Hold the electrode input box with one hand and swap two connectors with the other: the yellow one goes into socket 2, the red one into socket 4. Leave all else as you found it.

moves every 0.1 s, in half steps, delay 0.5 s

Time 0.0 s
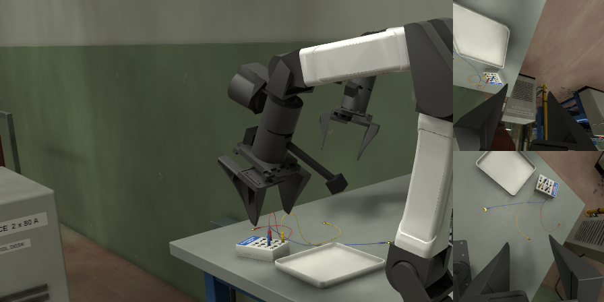C511 R550582618465590475407469519075 L507587533472591532426501433075

hold
R492506497498496498500 L483504503
R481514491497492495500 L456510507496498497500
R468520485495486495500 L426520521495496495500
R457524479495480495500 L401528539493492493500
R457522479495480495500 L408532569493490491500
R460516484494482497500 L432536599491492491500
R472508488496488499500 L466536616491490491500
R481502493 L500536630489492490500
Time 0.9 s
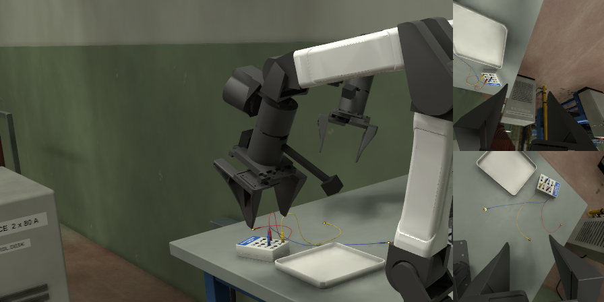C511 R548584617468591473405472516075 L502589534474592529426501432075

L522534635489492490500
L532534634489492490500
L536536635489492490500
L538538633489492490500
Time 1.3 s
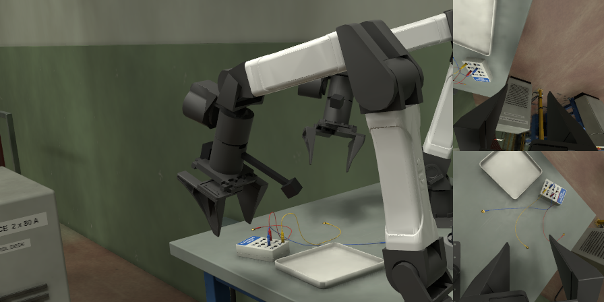C511 R542588614475591467403476509075 L490595548477595523430501428075

L537540627489492490500
L535542613491494493500
L530544583493496495500
L520544552494496497500
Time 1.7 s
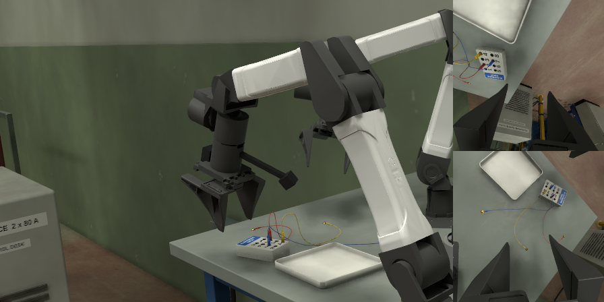C511 R542588614475591467403477508075 L493599570482597518434501425075

L512536528496498497500
hold
L501514508
hold
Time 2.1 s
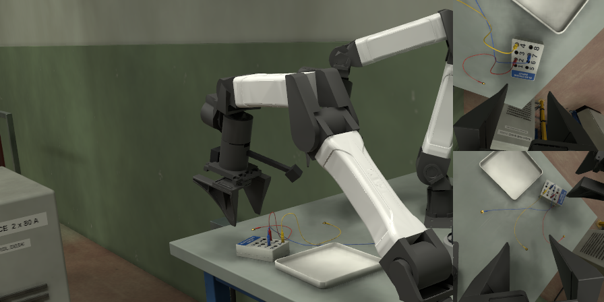C511 R542588614475591467403477508075 L499606590485598513437501422075

hold
L497496506
L488492496
L484498483502500500500
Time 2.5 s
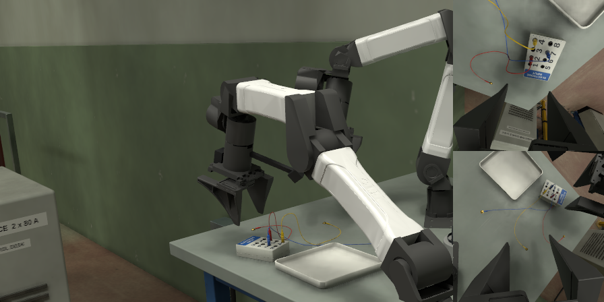C511 R542588614475591467403477508075 L500610593487599510437500422075

L495540467489498492500
L506578458478494484500
L506570475
L502554488495496495500
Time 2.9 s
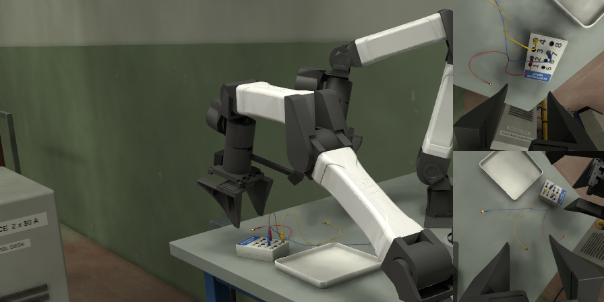C511 R542588614475591467403477508075 L499610593486598512437500422075

L501538492
L503532492
R500500500500500500500 L500502498498500500500
hold
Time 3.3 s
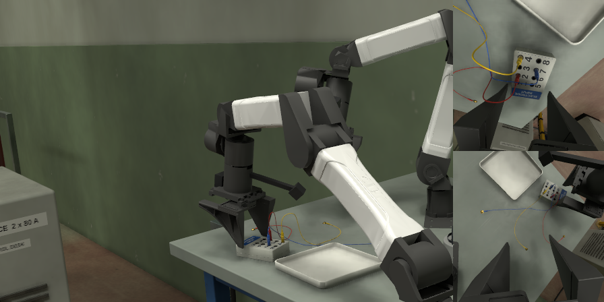C511 R542588614475591467403477508075 L499617589490599505438498421075

hold
hold
hold
L496488512505500505500
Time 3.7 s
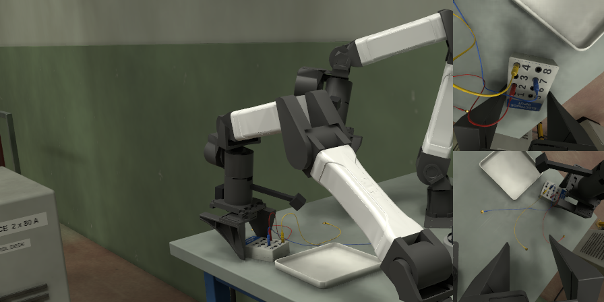C511 R542588614475591467403477508075 L500621588491600504438498421075

L496478516509498509460
L494478515509498509460
L498478512507500507460
L501480506503500505490
L501480504503500505490
L505480507504506503490
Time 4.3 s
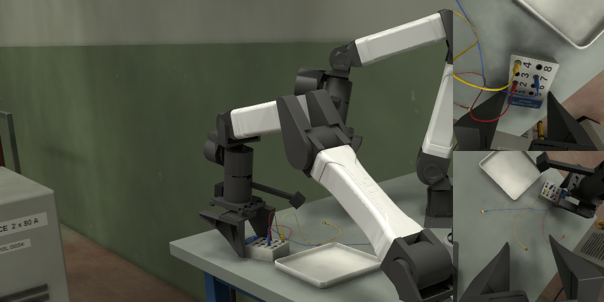C511 R542588614475591467403477508075 L500620589490599506438499421075

L509482507506514501500
L513482508506524501500
L515484508506532501500
L519484509504540501500
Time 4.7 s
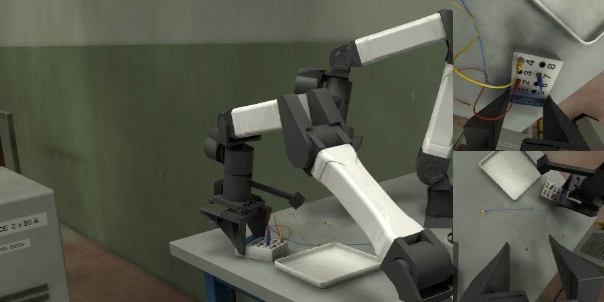C511 R542588614475591467403477508075 L499619590488599507439498421059

L521484507504542501500
L521484507504540501500
L519484505504536501500
L513484506504528501500
